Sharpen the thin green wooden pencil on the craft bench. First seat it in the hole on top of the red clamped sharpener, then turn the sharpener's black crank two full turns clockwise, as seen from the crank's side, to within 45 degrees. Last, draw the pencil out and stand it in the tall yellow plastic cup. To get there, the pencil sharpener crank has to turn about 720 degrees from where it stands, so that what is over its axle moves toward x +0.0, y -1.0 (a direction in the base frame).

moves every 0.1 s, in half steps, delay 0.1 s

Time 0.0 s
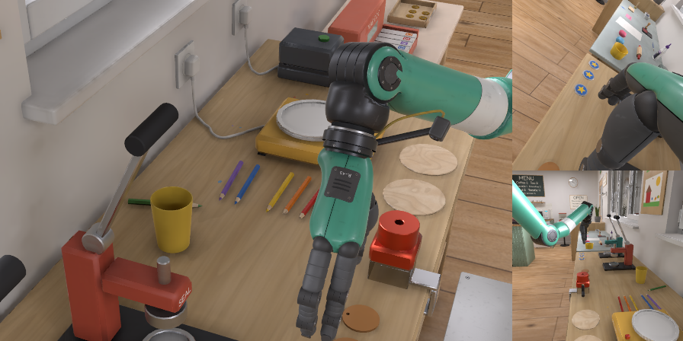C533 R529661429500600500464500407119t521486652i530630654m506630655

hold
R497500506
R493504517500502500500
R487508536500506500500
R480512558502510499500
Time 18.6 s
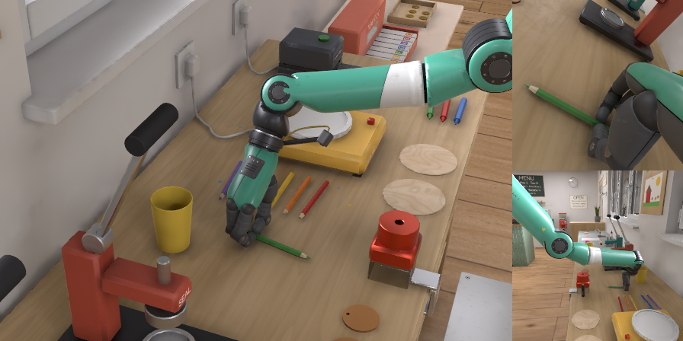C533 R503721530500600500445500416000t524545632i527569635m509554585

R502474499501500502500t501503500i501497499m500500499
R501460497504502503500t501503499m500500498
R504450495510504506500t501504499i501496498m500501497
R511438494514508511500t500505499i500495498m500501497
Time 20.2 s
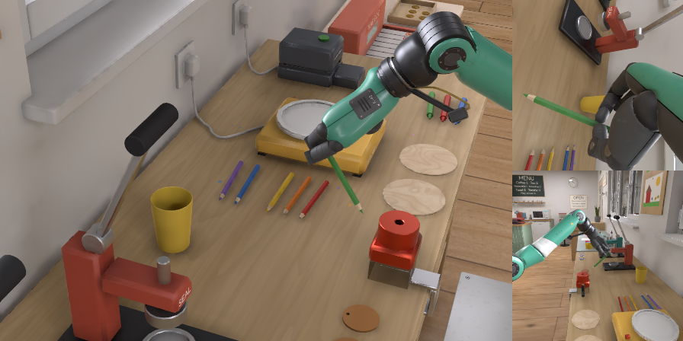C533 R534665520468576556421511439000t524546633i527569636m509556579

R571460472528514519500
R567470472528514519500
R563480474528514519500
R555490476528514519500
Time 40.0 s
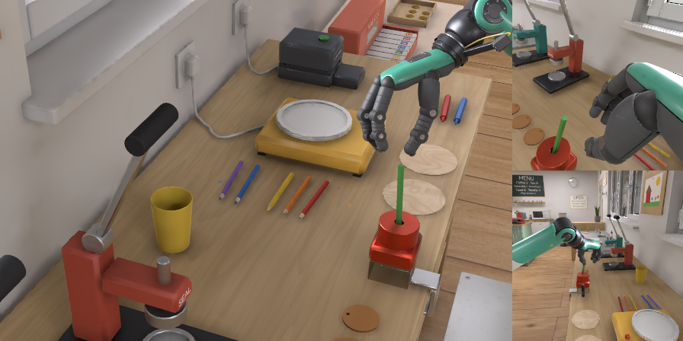C533 R563665526487591460402483493030t522533653i534583655m509583655

R501476454533496490500t501515497i499494499m500493498
R499484455533496490500t500501500i500500501m500501500
R498492461530496489500t500503500i500499500m500499500
R496498466525496492500t499493502i501504501m500504502
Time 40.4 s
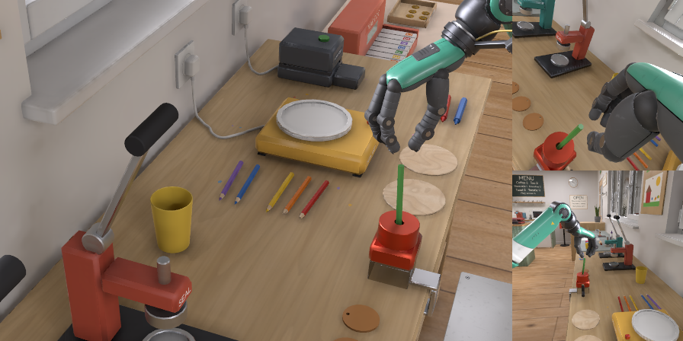C533 R564660516496599488401494487020t522539652i533580654m509580654

R494502476518498495500m500502501
R497502486512498496500
hold
hold
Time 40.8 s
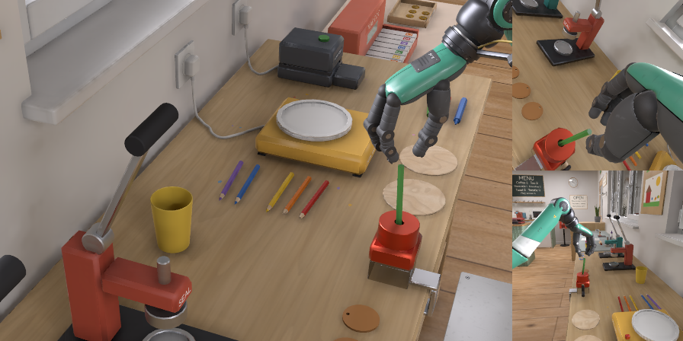C533 R563660512500600500401500485027t521535653i534582655m509582655

hold
R500504500t500501500i500498500m500498500
R500508500
R502516499
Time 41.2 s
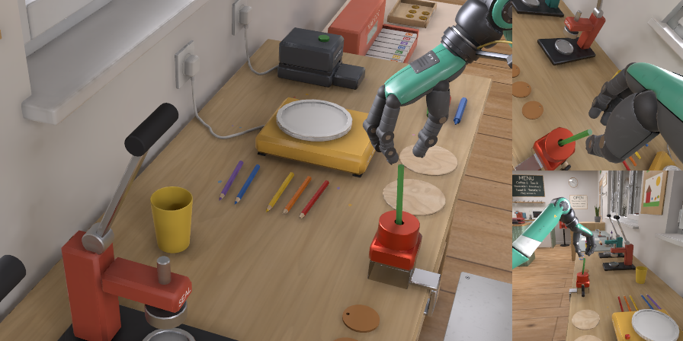C533 R563661512500600500401500485026t521535653i534582655m509581655

R502522499t500503500i500497500m500497500
R500526500t501504499i499497499m500498499
R500528500t500502500i500498500m500498500
R503528501t500501500i500499500m500499500
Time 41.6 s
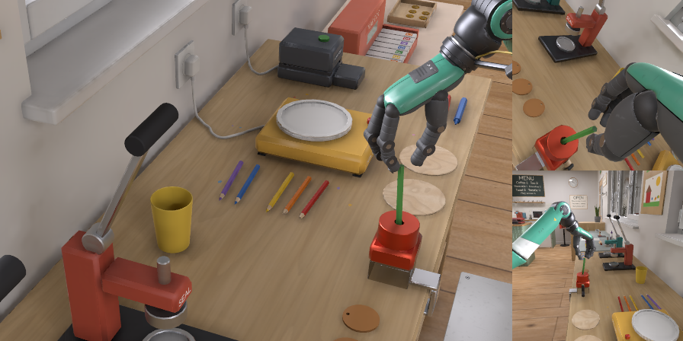C533 R563665512500600500401500485021t521537653i534579655m509579655

R502524499t500501500i500498500m500498500
R500516500t500502500
R500510500t500503499m500498499
Rt500501500m500499500
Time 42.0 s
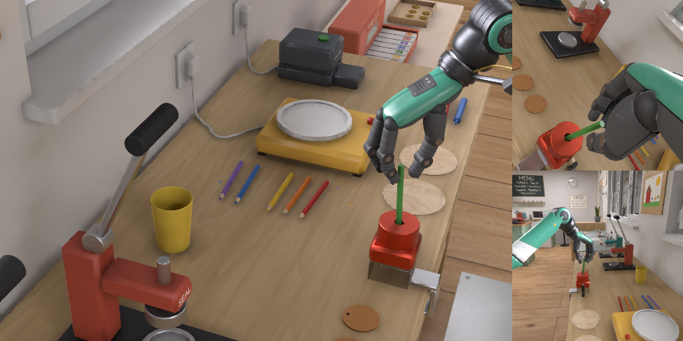C533 R564670512500600500401500485018t521539653i534577655m509577654

R500502500t500502500i500499500m500499500
Rt500500501i500498500
Rt500504500i500496500m500496500
Rt500505500i500495500m500496500
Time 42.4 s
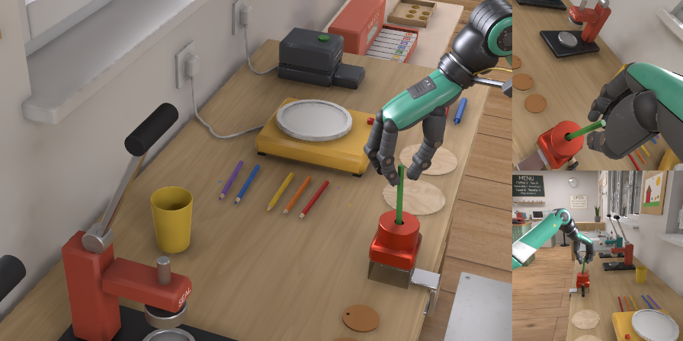C533 R564671512500600500401500485014t522541653i533575654m509576654

Rt500505500i500495500m500496500
Rt500504500i500495500m500496500
Rt500504500i500495500m500496500
Rt500499500i500500499m500495500
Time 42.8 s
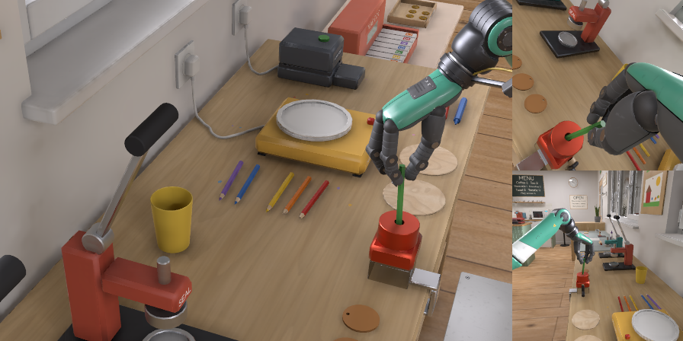C533 R564671512500600500401500485004t522546654i534570655m509570654

Ri500501499m500495500
Rt500504499i499497499m500500499
Rt500506499i499495500
hold
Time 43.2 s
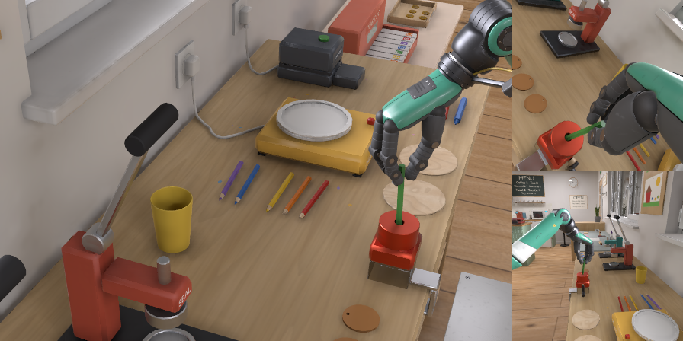C533 R564671512500600500401500485002t522545653i534570654m509565654

hold
hold
R500496500
R499492503
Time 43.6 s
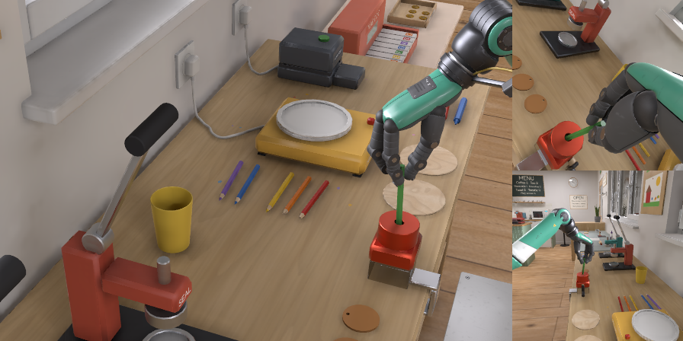C533 R564671512500600500401500485001t521547654i534569656m509568653

R498480505
R497468506
R490456507502502499500
R479448511
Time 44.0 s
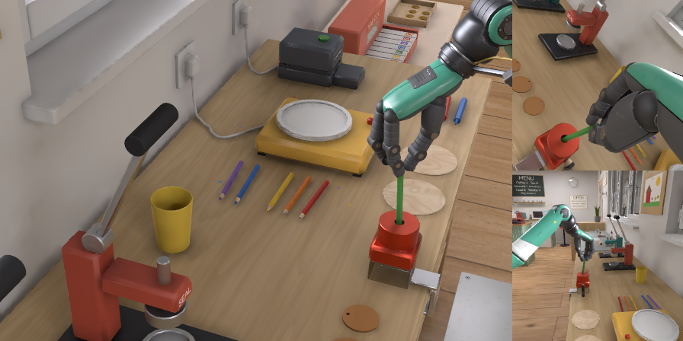C533 R563666513500600500401500485000t521548653i534569655m509568653

R456452511503504501500t500503499i500497499m500499500
R436462511504508500500
R415474510506510499500
R400482511507508501500
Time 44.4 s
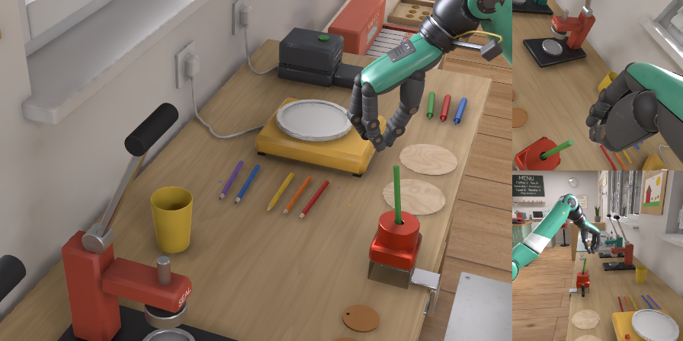C533 R552656516500600503401500489000t521551653i534565654m509567653

R394490512505508502500
R391494511505508502500
R391498511505508502500
R391500511505508504500
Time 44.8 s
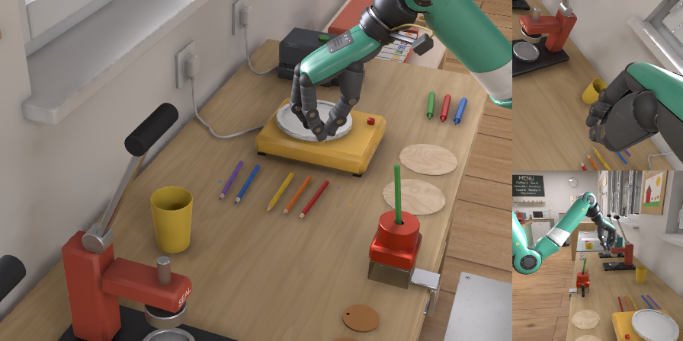C533 R525654519501600508400501496000t521551653i534565654m509567653

R394504512505506504500
R393506510506506503500
R393506510506508503500
R393506510505508504500
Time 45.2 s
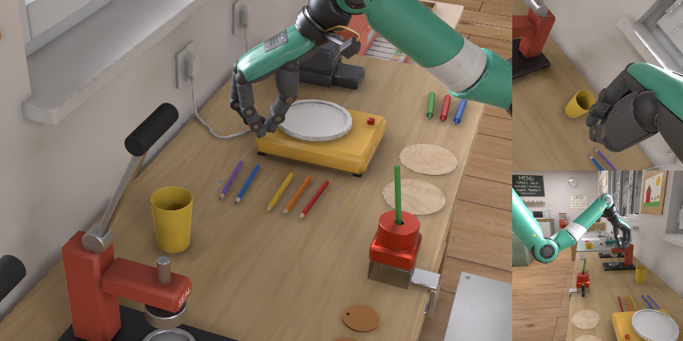C533 R501655522501599512400501502000t521551652i534565654m509567653

R391510511505506504500
R394510512505508504500
R404510511505508504500
R419508508505506504500
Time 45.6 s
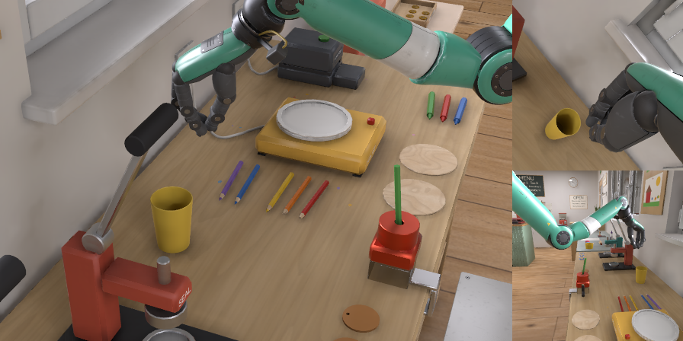C533 R481657524502599515400501507000t521551652i534565654m509567653

R444508504504504503500
R466506504504504503500
R485504501
hold
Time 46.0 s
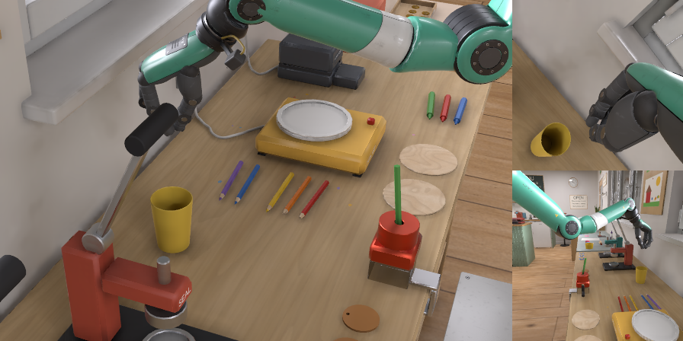C533 R470658526502598517401500511000t521551652i534565654m509567653

hold
R511500499499498503500
R525500496498498501500t500496500i500504500m500504501
R548502493497496499500t500489501i500511501m500510501
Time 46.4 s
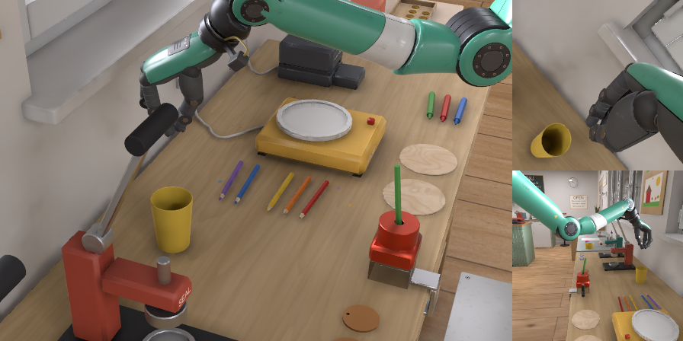C533 R472658525500599517401499510000t521550652i534566654m509568654

R571500490497494499500t500484501i500516501m500514501
R591500489496494500500i500513500m500511500
R599500487495494498500m500506500
R604500484494492497500t500497500
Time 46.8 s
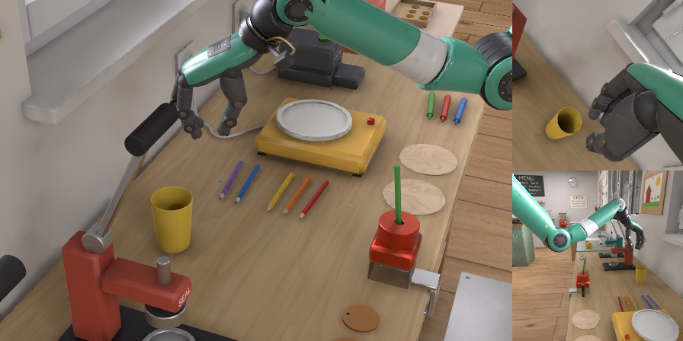C533 R488658523499599514400498506025t521536653i534581655m509581654

R605498486495492496500
R605498486496492497500
R605498486495492496500
R605500486494492497500
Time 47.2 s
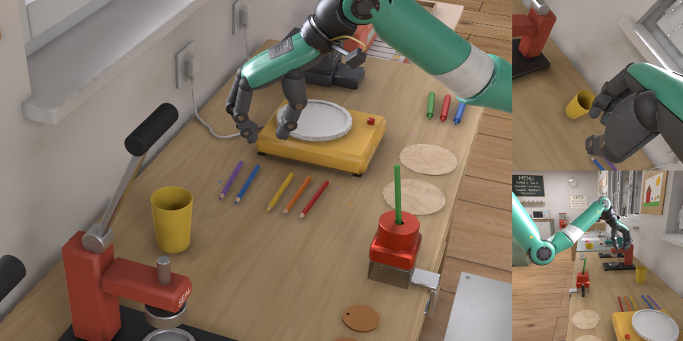C533 R514657519498599510400499499028t521534653i534582655m509582654

R604500484494492497500
R607500485495492496500
R607502485495492496500
R605506486494492497500
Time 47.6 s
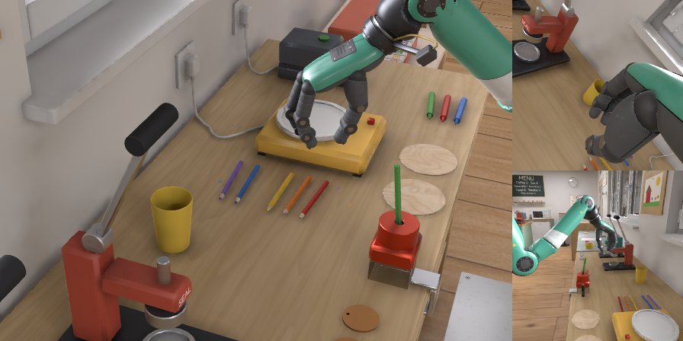C533 R535657516498600506400499494028t521534653i534582655m509582654

R601510486494492497500
R592512486494492497500
R579512488494492497500
R557510493496492497500
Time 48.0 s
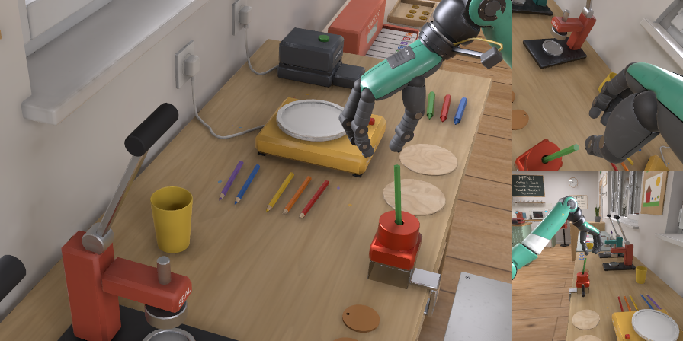C533 R558659513499600501401499487028t521534653i534582655m509582654

R534508496
R514506497498498496500
hold
hold
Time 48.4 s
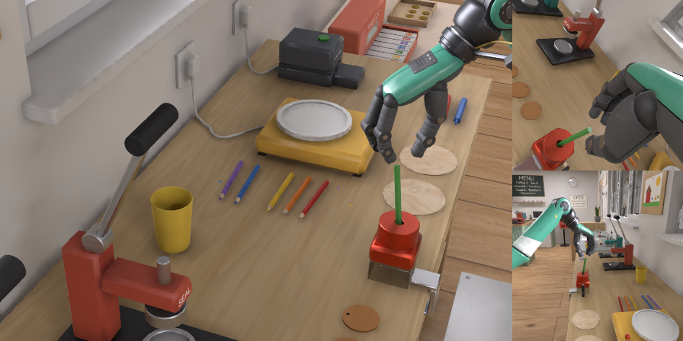C533 R562661512500600500401500485028t521534653i534582655m509582654

hold
R500504500t500502500i500498500m500498500
R498508501t500505499m500499500
R497516499t500502500m500499500
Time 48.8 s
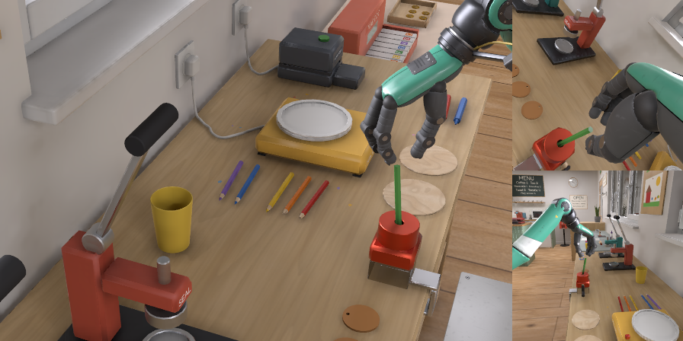C533 R562661513500600500401500485025t521536653i534581655m509581654

R497524499t500503500m500499500
R500530496t500501500i500498500m500498500
R502532495i500499500m500499500
R502528495t500505499i500497500m500498500
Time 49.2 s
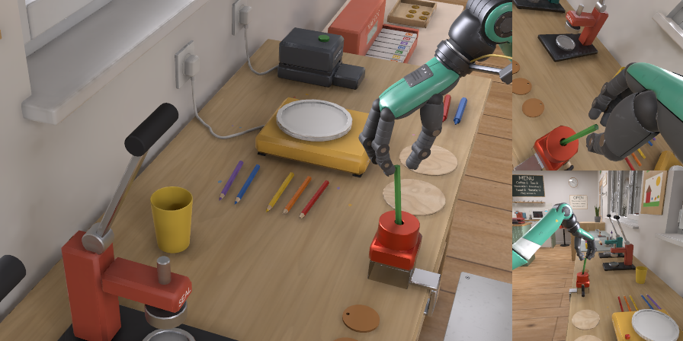C533 R562668512500600500401500485021t522538653i534579655m509579654

R503526494t500499500i500499500m500500501
R503518494t500502500i500498500m500499500
R502510495t500500501i500498500m500498500
Rt500501500i500499500m500498499
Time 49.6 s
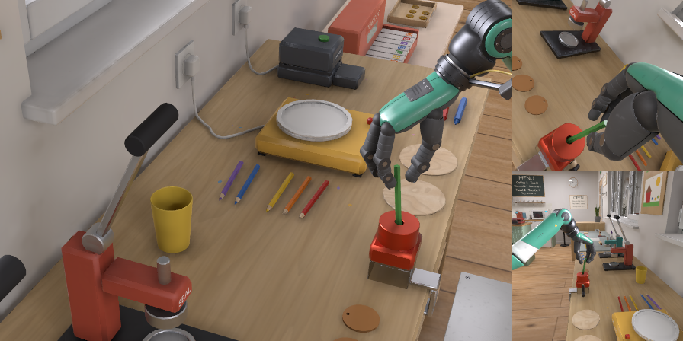C533 R563672511500600500401500485018t522540653i534578655m509579655

R500502500t500504499i500497499m500497499
Rt500503500i500497500m500497500
Rt500503500i500496500m500496500
Rt500502501i500497501m500496501
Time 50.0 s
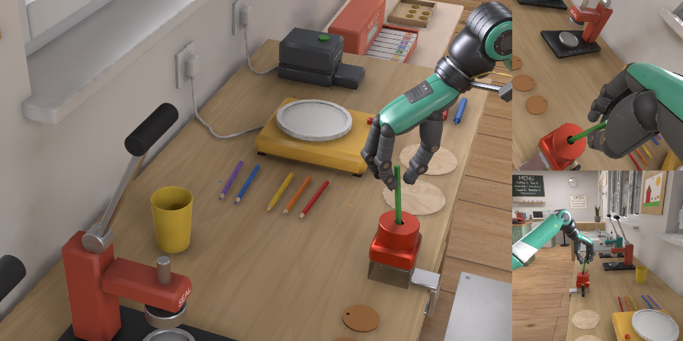C533 R563672511500600500401500485011t522543653i534574654m509575654

Rt500504500i500495500m500496500
Rt500504500i500495500m500495500
Rt500505500i500494500m500495500
Rt499500500i500495500m500498500
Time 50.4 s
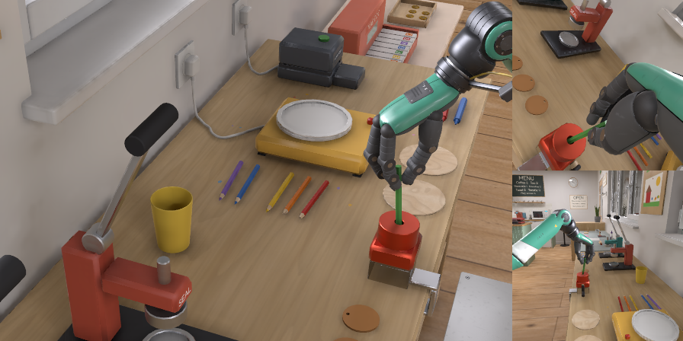C533 R563672511500600500401500485003t522546653i534569655m509570655

Rt500502499i499498499m500499499
Rt500505498m500499499
Ri499499499
Rt500503499
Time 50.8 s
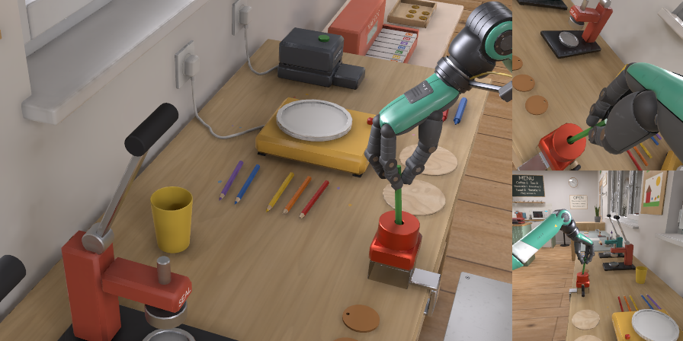C533 R563672511500600500401500485000t521548653i533567654m509568654

Rm500498499
hold
hold
R502498499
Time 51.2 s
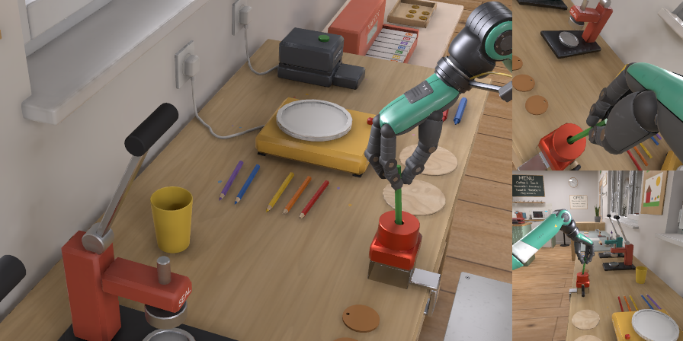C533 R563672511500600500401500485000t521548653i533567654m509568654

R504498498t501503499
R506496495
R507492492
R507486492
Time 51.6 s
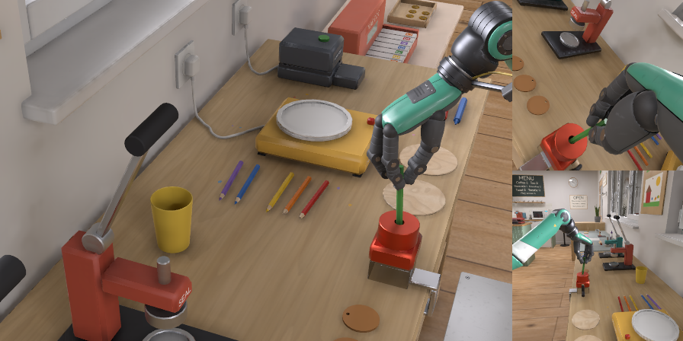C533 R564671509500600500401500485000t522548653i533567654m509568654

R507478492t500504499
R505468493i500497499
R503462496
R501460497
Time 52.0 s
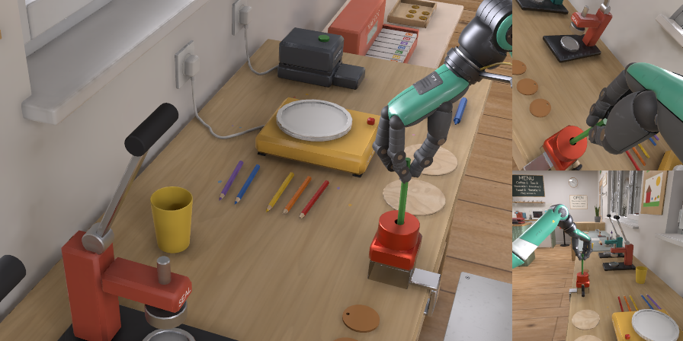C533 R565665508500600500401500485000t521548653i534567654m509568654

R501462497
R502472499
R500484500
R500492500
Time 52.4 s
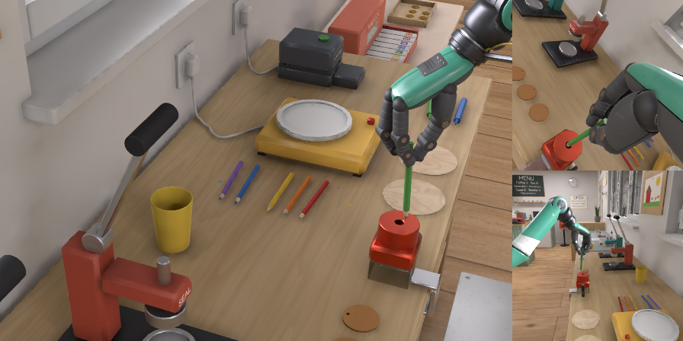C533 R565659508500600500401500485000t521548653i534566654m509568654

hold
hold
hold
R488498502501502502500
R473496505
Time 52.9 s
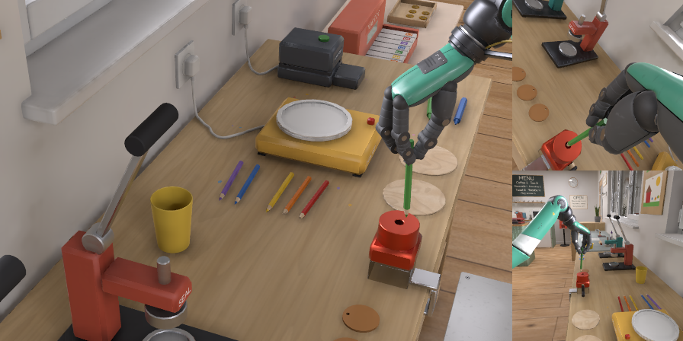C533 R565658508500600500401500485000t521548653i534566654m509568654

R450494508501504502500
R428492513501508502500
R409490515503508501500
R399492518504508503500
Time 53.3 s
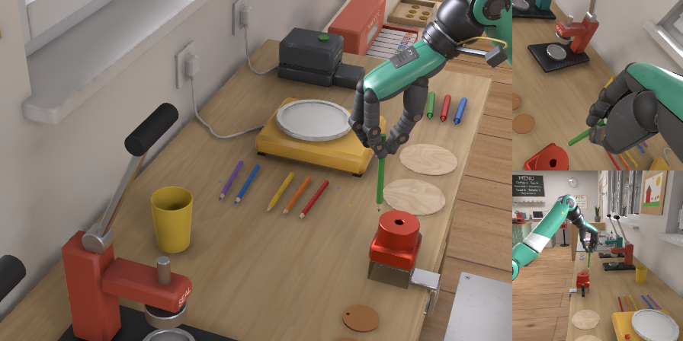C533 R552657510499600501401499489000t521548653i534566654m509568654

R393494519502508504500
R393496519502508504500
R392498518503508505500
R392500518503508505500
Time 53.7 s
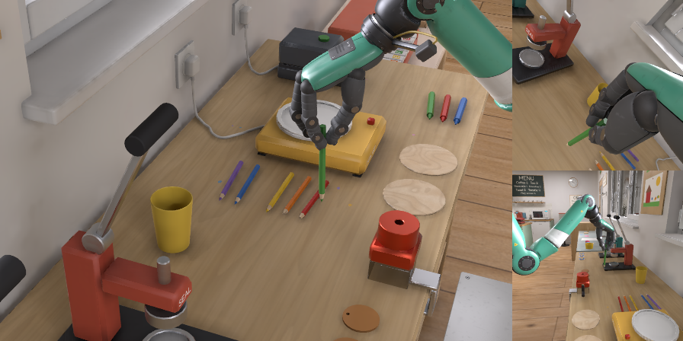C533 R525656515498600503400498496000t521548653i534566654m509568654

R393500519502508504500
R393502519502508504500
R393504519503508505500
R392504518503506505500
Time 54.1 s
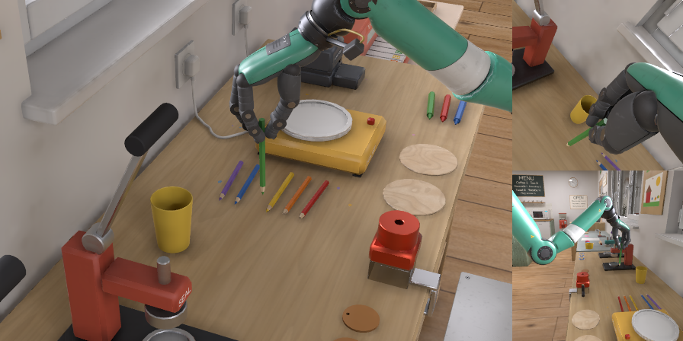C533 R501656519497600505400497502000t521548653i534566654m509568654

R394506517503508505500
R395508518503508505500
R404510516503508505500
R419510513503508505500
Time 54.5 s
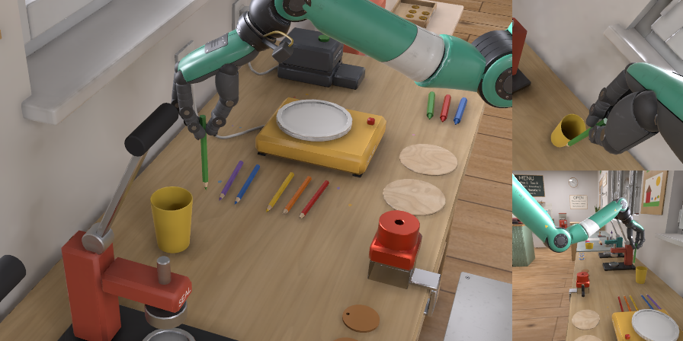C533 R481658523497600507400496507000t521548653i534566654m509568654

R444508509501506506500
R467506506
R486504503
hold
